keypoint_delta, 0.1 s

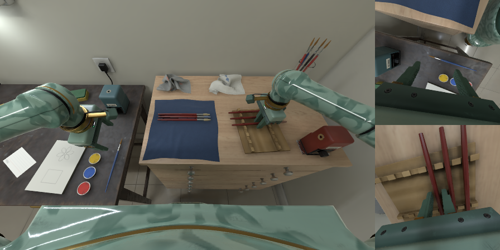R 299 492 317, 0 100 -1, -8 1 100, 21. L -279 426 222, 0 98 18, 0 18 -98, 79. Base. Head 0 58. Camera 1339, 0 85 53, 100 0 0

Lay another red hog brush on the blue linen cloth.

R500502500500500500500500500 L500500500 B500500500
